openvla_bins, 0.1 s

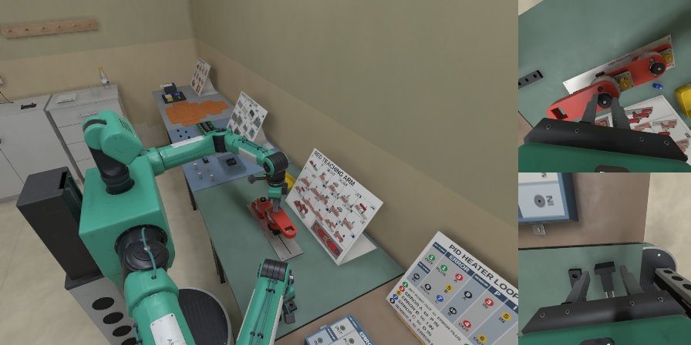R 51 442 852, 5 82 58, -85 33 -40, 57. L 69 137 1099, 4 82 58, 16 -57 80, 25. Base. Camera 1713, -4 -81 -58

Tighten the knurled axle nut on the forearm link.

128 128 128 128 128 128 132 128 128 128 130 158 149 1 128 128 128
